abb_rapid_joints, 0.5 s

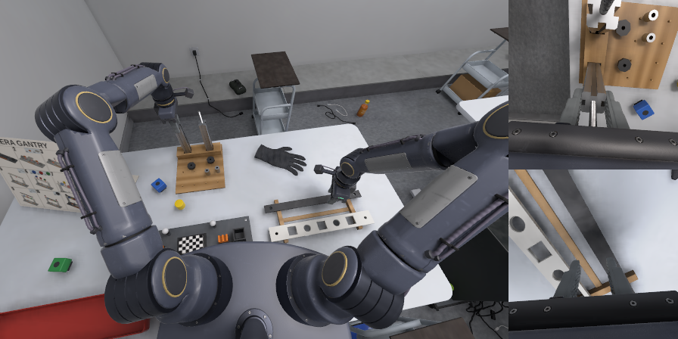R joints 27 32 12 123 -56 31 -42, 361 -288 88, 0 0 -100, 97 -26 0, 36. L joints 11 51 8 59 -28 70 -79, 614 308 190, 0 0 -100, -99 -14 0, 29. Torso joints 537. Base. Head 0 58. Camera 42 0 786, 53 0 -85, 0 -100 0
T_ROB_R: MoveAbsJ [26.6,32.4,11.6,122.9,-55.8,31.0,-42.2], vmax, fine, tool0;
T_ROB_R: g_MoveTo 36.2;
T_ROB_L: MoveAbsJ [11.5,51.2,8.3,58.7,-28.4,70.2,-78.5], vmax, fine, tool0;
T_ROB_L: g_MoveTo 29.5;
Set_torso [536.9];
Set_base [0.0,0.0,0.0];
Set_head [0.1,57.9];

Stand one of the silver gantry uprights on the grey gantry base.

T_ROB_L: MoveAbsJ [10.1,46.8,8.8,57.6,-27.5,75.9,-79.2], vmax, fine, tool0;
T_ROB_L: g_MoveTo 15.6;
Set_head [0.1,57.8];
